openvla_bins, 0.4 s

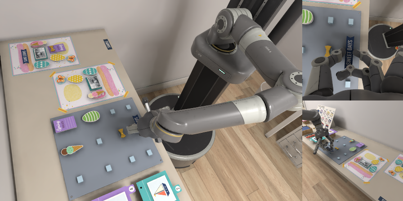R -37 99 868, -34 9 94, 90 -27 35, 20, tips 0 -33 176, 30 126 155, 0 10 176, -30 -25 119. Camera 1631, 18 -58 -80

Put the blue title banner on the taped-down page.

107 84 132 128 127 127 8 128 128 128 128 128 128 128 128 128 128 128 128
